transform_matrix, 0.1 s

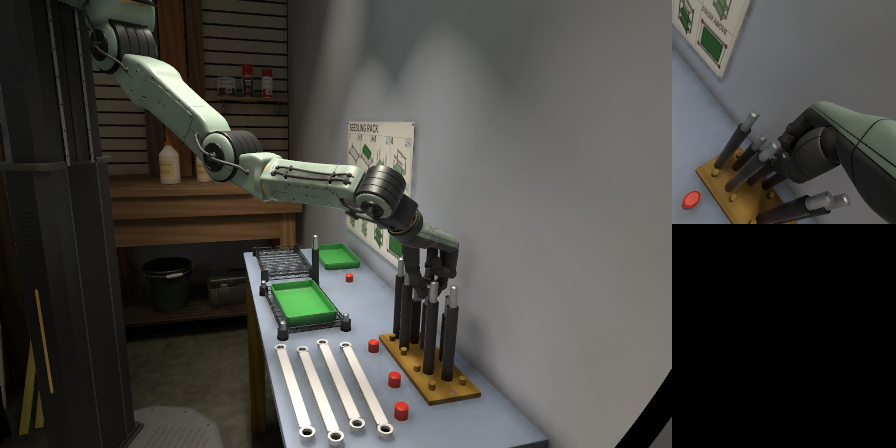R 789 -189 155, 10 9 -99, 75 65 14, 3, tips 21 44 149, 31 64 150, 8 68 150, -13 50 70. Base. Camera 684 -1015 476, -10 97 -23, 99 10 2
matrix: -0.659 0.745 0.102 0.789 0.752 0.653 0.091 -0.189 0.001 0.137 -0.991 0.155; gripper: 0.003; thumb: 0.021 0.044 0.149; index: 0.031 0.064 0.150; middle: 0.008 0.068 0.150; ring: -0.013 0.050 0.070
base: 0.000 0.000 0.000

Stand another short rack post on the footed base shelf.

matrix: -0.665 0.740 0.102 0.789 0.746 0.659 0.092 -0.189 0.001 0.137 -0.991 0.181; gripper: 0.000; thumb: 0.021 0.055 0.145; index: 0.030 0.060 0.148; middle: 0.008 0.060 0.147; ring: -0.013 0.050 0.068
